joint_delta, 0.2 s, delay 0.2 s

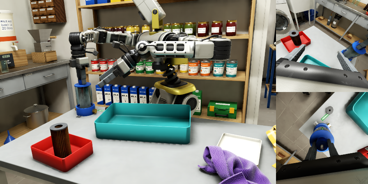R joints 101 -4 -99 51 -75 90 -136, 521 44 170, 0 0 -100, -20 98 0, 34. L joints 84 86 -82 124 67 -39 -152, 495 295 217, 79 -30 -54, -35 -94 0, 109. Torso joints 369. Base. Camera 759 1150 421, -43 -86 -28, -89 46 -5

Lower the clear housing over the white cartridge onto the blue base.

R500500500500500500500530 B500500500
